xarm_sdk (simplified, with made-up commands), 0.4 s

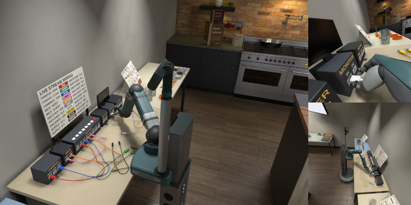R 628 -418 902, 82 6 -57, 5 -100 -4, 6, tips 14 33 123, 15 62 125, 6 45 63. Base. Camera -418 1168 2043, 34 -81 -48, -91 -40 3
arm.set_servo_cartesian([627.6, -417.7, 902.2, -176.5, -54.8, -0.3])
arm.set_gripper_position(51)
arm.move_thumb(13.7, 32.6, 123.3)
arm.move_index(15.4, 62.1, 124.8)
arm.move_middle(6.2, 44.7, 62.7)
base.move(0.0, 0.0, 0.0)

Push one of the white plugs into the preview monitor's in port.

arm.set_servo_cartesian([639.7, -415.7, 900.7, -180.6, -55.4, 4.3])
arm.set_gripper_position(0)
arm.move_thumb(18.7, 55.4, 114.9)
arm.move_index(19.5, 38.4, 115.3)
arm.move_middle(6.1, 44.8, 62.7)
